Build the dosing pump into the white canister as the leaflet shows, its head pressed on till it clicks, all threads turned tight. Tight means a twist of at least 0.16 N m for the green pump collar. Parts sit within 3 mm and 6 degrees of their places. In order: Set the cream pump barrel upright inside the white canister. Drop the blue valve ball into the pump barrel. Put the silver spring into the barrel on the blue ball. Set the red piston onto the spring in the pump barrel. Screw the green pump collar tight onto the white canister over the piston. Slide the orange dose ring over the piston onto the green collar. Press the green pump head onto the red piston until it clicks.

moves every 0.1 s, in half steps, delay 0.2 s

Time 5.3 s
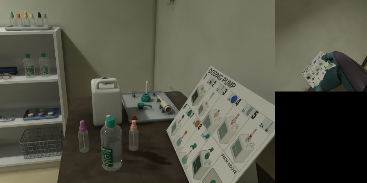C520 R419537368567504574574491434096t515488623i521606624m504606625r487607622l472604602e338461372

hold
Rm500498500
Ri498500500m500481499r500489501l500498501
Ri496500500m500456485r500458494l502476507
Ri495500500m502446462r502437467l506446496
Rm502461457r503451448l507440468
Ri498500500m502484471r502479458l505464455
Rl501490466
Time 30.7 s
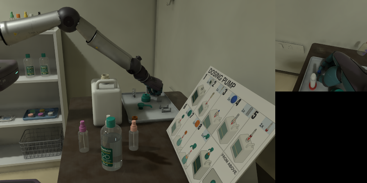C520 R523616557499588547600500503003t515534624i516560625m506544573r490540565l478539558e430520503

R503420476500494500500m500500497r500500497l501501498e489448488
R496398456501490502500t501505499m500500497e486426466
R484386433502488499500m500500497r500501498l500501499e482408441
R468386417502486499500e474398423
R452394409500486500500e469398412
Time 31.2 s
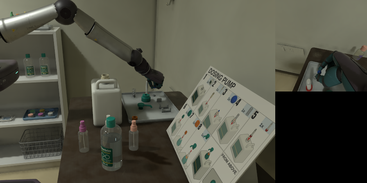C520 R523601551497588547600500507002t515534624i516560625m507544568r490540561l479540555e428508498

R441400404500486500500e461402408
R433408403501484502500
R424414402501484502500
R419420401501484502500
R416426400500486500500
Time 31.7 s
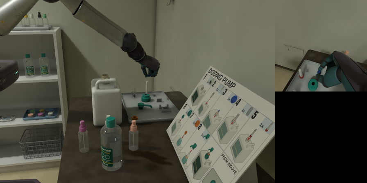C520 R512582533493588547599500516002t515534624i516560625m507544568r490541560l479541555e419488479

R411432399500484500500
R406438400500484500500
R402444401501484502500
R399450400501486502500
R396458403501486502500
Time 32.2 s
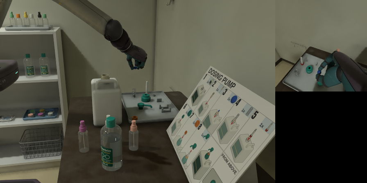C520 R494569513489588546597499526002t515534624i516560625m507544568r490541560l479541555e404473463

R394468406500486500500
R401484416500486500500e429466470
R410498429501488502500
R430514447
R450522465501494502500
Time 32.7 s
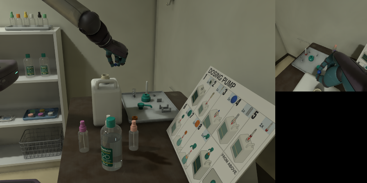C520 R474563495485588545594499534002t515534624i516560625m507544568r490541560l479541555e388465455

R469518481
hold
hold
hold
R497500500
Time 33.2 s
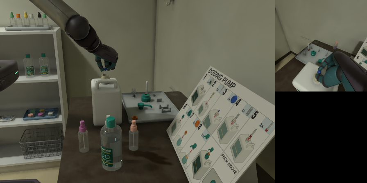C520 R468566490483588545593499536002t515534624i516560625m507544568r490541560l479541555e386464452

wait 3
R499500498
R499502498
R497506500
R497510500
R497512500
R497514500
R499514498
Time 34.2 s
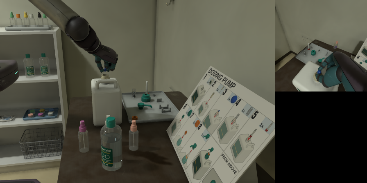C520 R468567490483588545593500537002t515534624i516560625m507544568r490541560l479541555e386465451

R500514500
hold
hold
R497502500
hold
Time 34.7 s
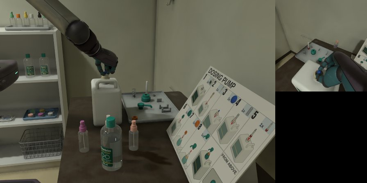C520 R468570490483588545593499537002t515534624i516559625m507544568r490541560l479541555e388466450

hold
Rt501503499i500498499
R497500500t499500500i499500500
Rt500498500i500502500
R497494500498500501500t500496500i500505500
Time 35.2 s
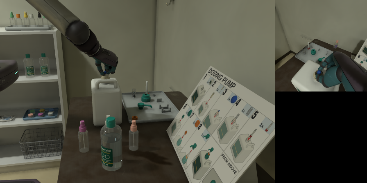C520 R468570490483588545593499537003t515533624i516559625m507544568r490541560l479541555e388466450

R498480504494500499500t500490500i499512500m500500502r500500501l500500501
R499462513489496495500t500490500i499514500m500499503r500500502l500500502
R506460540479492491500i499508500m500499504r500500503
R513470567471488487500i500502500m500500504r500500503l500500502
R520490589463484482500
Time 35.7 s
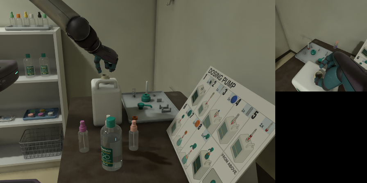C520 R468566492484590540592500538020t515522624i515573625m507543571r490541562l478541556e385463454

R521506598460482482500m500501502r500500502l500500501
R522518600458482479500l500499501
R522528600459482478500
R523532597460482475500r500499501
R523536597461482474500l501500501
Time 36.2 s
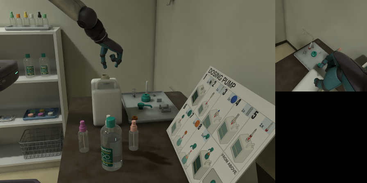C520 R473568509492599512587501549022t515521624i515572625m507544574r490541565l478540558e388461470

R522540595461482474500
R520544594461482474500l501499501
R519546592463482472500
R519548592463482470500
R520550589463480470500
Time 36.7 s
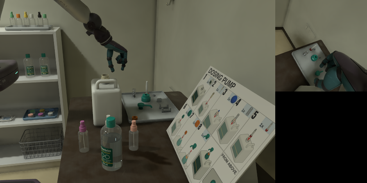C520 R479576527509599486581501559022t515521624i515572625m507544574r490540566l479539560e392465494

R520554586463480470500
R521556584465480468500
R521560581466482466500
R520564576467482464500
R522568572467482464500
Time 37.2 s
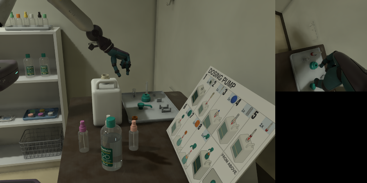C520 R484587544532588465573501569022t515521624i515572625m507544574r490540566l479539560e388478527

R523572563470482465500
R522572551471482467500
R517566534480486475500
R516554518487490482500
R509534506
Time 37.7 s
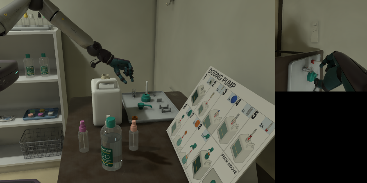C520 R490601556554570454564501577022t515521624i515572625m507544574r490540566l479539560e378506554

hold
hold
R499502498
hold
hold
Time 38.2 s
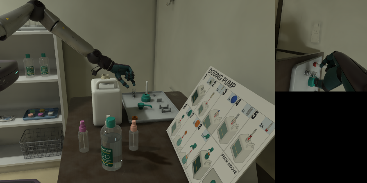C520 R492605557558567453563500578022t515521624i515572625m507544574r490540566l479539560e377513557

R504506492
R510516486
R516524481
R518526480
R516526481
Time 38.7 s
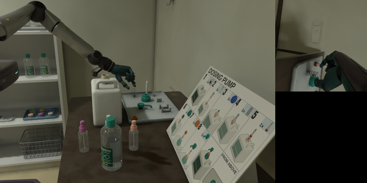C520 R493607556558567453563500578022t515521624i515572625m507544574r490540566l479539560e379515557

R513522483
R509514489
hold
hold
hold
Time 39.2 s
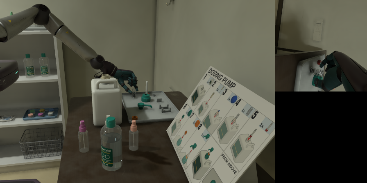C520 R496612553558567453563500578022t515521624i515572625m507544574r490540566l479539560e383518556

hold
R497498500t500505500i499496500
R494498499
Rt500505500i500496500
Rt500505500i500496500
R499498498t500504500i500496500
Rt500504500i500496500
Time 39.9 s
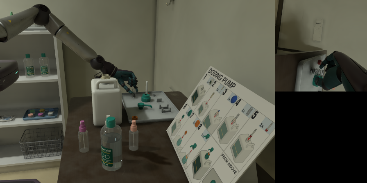C520 R495612553558567453563500578014t515527624i515568625m507544574r490540566l479539560e383518556

Rt500504500i500496500
Rt500504500i501496500
Rt500501500i500499500
Rt501507498i501493498m500500499r500501499l500501499
Rt501514495i502486495m500500497r500500497l500500497
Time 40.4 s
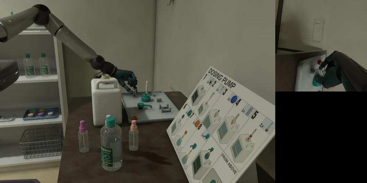C520 R496612553558567453563500578008t515531625i515564626m507544574r490540566l479539560e383518556

R499494498t502518494i503482494
R499476498m500500497r500500497l501500497
R498450497500502500500m500500497r500500497
R496418491500512500500t502518494m500500497l501501498
R490392480500524500500m500500497r499500497l500500498
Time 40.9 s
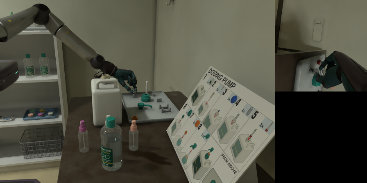C520 R496609553558567453563500578006t515533624i516562625m507544570r491540562l479539556e383515556

R482380464500534500500
R474376447500538500500m500500497r500501497l500500498
R467380430500540500500
R463386418499540498500m500500497r500501498l500501498
R459396409499542498500e438486510
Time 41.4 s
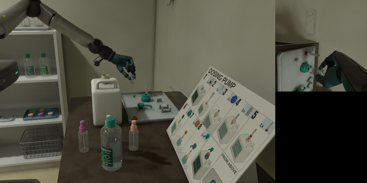C520 R492587545547567442577500564005t515533624i516562625m507544565r490540558l479540553e371507557

R456404401499542498500e444492508
R454412395500542500500m500501499r500501499l500501499e452492505
R451418390500542500500
R450424386500542500500
R448432382500542500500r499502499l500501500
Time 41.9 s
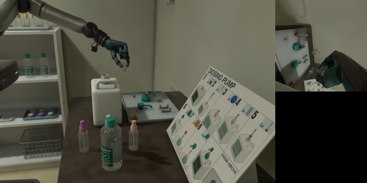C520 R483568525529567432592500539006t515533624i516562625m507545563r490542556l478541551e360503557

R448442380500540500500
R448454380498540501500
R452474389498536501500
R458496404497532500500
R469516429499522498500
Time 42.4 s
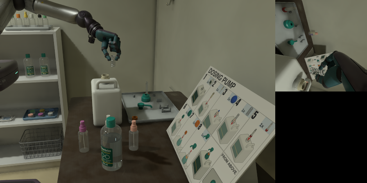C520 R472557502509567427599500513006t515533624i516562625m507545563r490543556l478542551e357500557

R479528454500514500500
R489522474
R493514487
hold
hold
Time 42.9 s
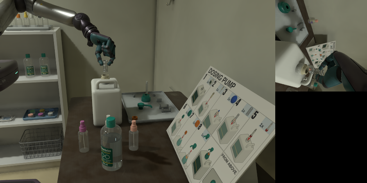C520 R467561493502567426600500502006t515533624i516562625m507545563r490543556l478542551e359503558

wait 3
R498500497
R498504497
R498508497
R498510497
R498512497
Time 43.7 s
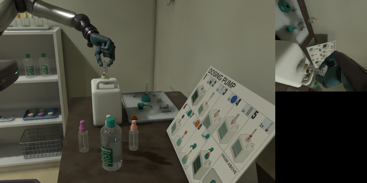C520 R467562493502567426600500503006t515533624i516562625m507545563r490543556l478542551e359503558

R498512497
R498512497
R499512498
R499512498
R499512498
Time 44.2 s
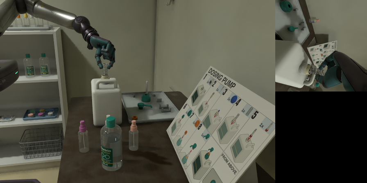C520 R467564492502567426600500502006t515533624i516562625m507545563r490543556l478542551e360504558

R499512498
R498512497
R498512497
R498512497
R498512497
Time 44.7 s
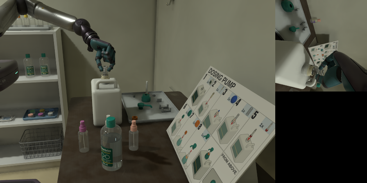C520 R467567492502567426600500502006t515533624i516562625m507545563r490543556l478542551e360506559

R499512498
R499512498
R499510498
hold
hold
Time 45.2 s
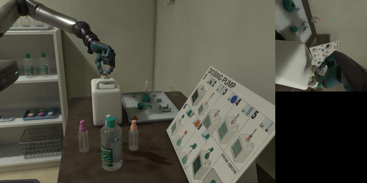C520 R467570492502567426600500502006t515533624i516562625m507545563r490543556l478542551e361507559

hold
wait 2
Rt501509497i501491497
R497496500t501500500i500499500
Rt500498500i500502500
R497492500t500496500i500504500
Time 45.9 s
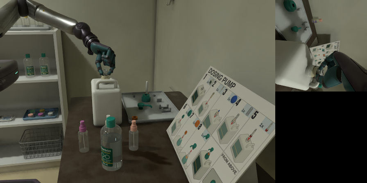C520 R467570492502567426600500502007t515532624i515563625m507545563r490543556l478542551e361507559

R499478506499498498500t500491500i500509500m500500502r500499502l500499501e490500503
R501462519499494498500t500491500m500499506r501496503l501498505e484494499
R513460549499484498500t500494500i500504500r500499505l500499503
R529470582500474500500m499500506r500499503l501499505
R544490606498466501500m499500505r500501505l501499504
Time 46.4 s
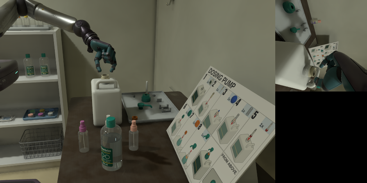C520 R468566496504567425600500506021t515522624i515572625m507544568r490540559l478540554e358506559

R552510620497464500500m500499505
R556528622497462500500m500500502r500501503l500499502
R556540622499460498500m500500502r500500502
R557546617499460498500l500500501
R557552614499460498500r500499501
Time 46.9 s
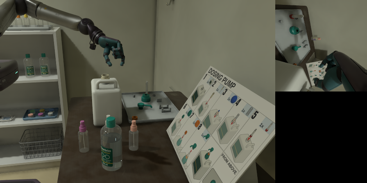C520 R479568519522565427595500530021t515522624i515572625m506544573r490541565l478539559e359507559

R559556613499460498500r500499501
R558562611499460498500
R560566607500460497500
R559570603500460497500
R560574597500460497500
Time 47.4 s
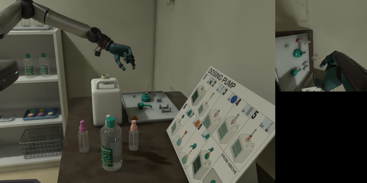C520 R492579542542564435584500554021t515522624i515572625m506544574r490540566l479539560e367512560

R560578590499460498500
R554578575500464500500
R548576557502468499500
R536566533502478499500
R528554515502486499500
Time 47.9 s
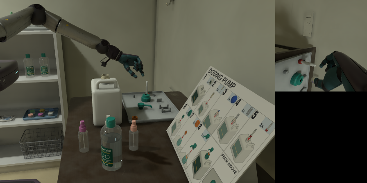C520 R505595560557563447567501574021t515522624i515572625m506544574r490540566l479539560e380519558

R515534504
R507518500
hold
hold
hold
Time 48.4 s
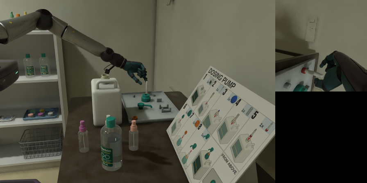C520 R509602563561563451563500578021t515522624i515572625m506544574r490540566l479539560e385523556

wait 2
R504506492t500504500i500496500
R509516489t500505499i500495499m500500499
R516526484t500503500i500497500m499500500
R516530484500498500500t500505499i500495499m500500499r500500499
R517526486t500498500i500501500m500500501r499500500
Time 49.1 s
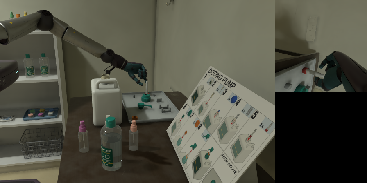C520 R510604561561563451563500578015t515525624i515568625m506544574r490540566l479539560e387525556

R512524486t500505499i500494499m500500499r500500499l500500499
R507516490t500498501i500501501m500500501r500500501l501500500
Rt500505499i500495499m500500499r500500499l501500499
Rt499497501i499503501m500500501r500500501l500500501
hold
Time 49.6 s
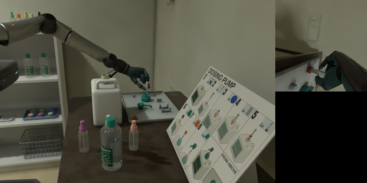C520 R513609559561563451562500578012t515528624i516565625m506543574r490540566l479539559e390528554

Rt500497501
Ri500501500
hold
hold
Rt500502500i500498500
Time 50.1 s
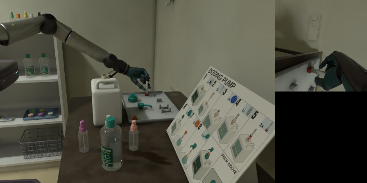C520 R513609559561563452562500578015t515525624i515568626m506543574r490540566l478539560e391528554

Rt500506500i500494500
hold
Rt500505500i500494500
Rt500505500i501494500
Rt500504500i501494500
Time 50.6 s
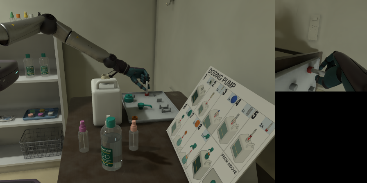C520 R513609559561563452562500578006t515531625i515562626m506543574r490540566l478539560e391528554

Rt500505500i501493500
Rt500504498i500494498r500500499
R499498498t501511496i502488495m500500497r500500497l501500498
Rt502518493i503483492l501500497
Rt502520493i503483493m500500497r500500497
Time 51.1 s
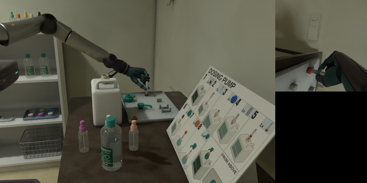C520 R513609559561563452562500578002t515534624i516557626m506543574r490540565l479539559e391528554

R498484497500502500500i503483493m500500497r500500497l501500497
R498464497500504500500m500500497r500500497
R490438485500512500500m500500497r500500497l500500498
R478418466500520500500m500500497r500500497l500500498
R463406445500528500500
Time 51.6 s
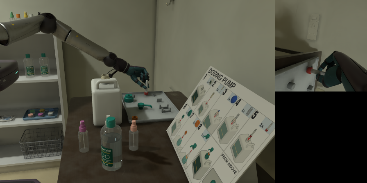C520 R512605559560563450564500577001t515535624i516557625m506544569r490540561l479539555e389526555

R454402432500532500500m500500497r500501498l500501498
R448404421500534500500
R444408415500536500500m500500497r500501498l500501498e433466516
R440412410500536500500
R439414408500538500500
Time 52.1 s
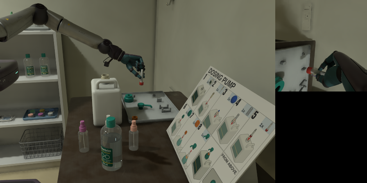C520 R504587546548563439578500562001t515535624i516557625m506544565r490541558l479540552e378515558

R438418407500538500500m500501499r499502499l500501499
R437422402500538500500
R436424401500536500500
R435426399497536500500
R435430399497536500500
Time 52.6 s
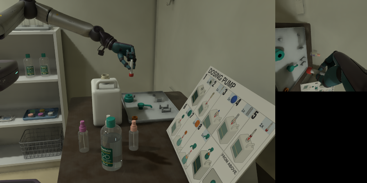C520 R491571527532563429591500541001t515535624i516557625m506545563r490542556l478542551e366509559

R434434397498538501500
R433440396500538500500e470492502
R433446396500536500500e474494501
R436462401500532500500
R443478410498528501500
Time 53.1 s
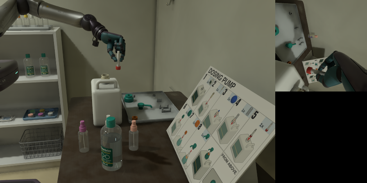C520 R477558506513563424599500517001t515535624i516557625m506545563r490543556l478542551e359505559

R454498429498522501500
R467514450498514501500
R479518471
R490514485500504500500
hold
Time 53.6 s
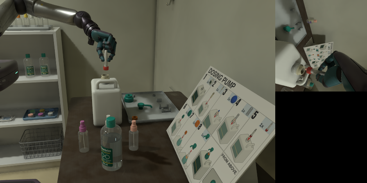C520 R468558493502563422600500503001t515535624i516557625m506545563r490543556l478542551e358506559

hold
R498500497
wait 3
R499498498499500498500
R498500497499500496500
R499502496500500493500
